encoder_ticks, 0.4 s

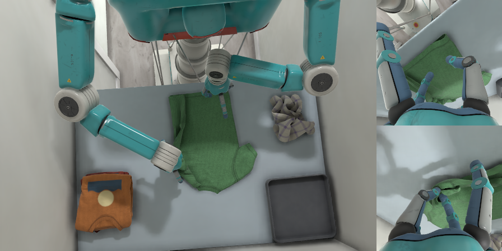R joints 50 27 -60 81 55 -84 -51, 471 -130 856, 4 2 -100, -32 95 0, 0, tips 0 -6 124, 75 0 122, 0 7 125, -75 0 122. L joints 49 19 -85 119 40 -100 26, 247 56 869, 17 6 -98, -18 98 3, 38, tips 0 26 123, 96 0 108, 0 -26 123, -96 0 108. Torso joints 553. Base. Camera 493 -74 1932, -13 1 -99, 10 99 0
2620,2350,1363,2968,2670,1092,1462,0,0,-6,124,75,0,122,0,7,125,-75,0,122,2607,2269,1079,3401,2502,906,2345,38,0,26,123,96,0,108,0,-26,123,-96,0,108,553,0,0,2048

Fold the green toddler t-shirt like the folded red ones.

2604,2354,1367,2946,2663,1103,1486,1,0,31,91,75,0,122,0,-40,71,-75,0,122,2607,2269,1079,3401,2502,906,2345,38,0,26,123,97,0,108,0,-26,123,-95,0,109,553,0,0,2048
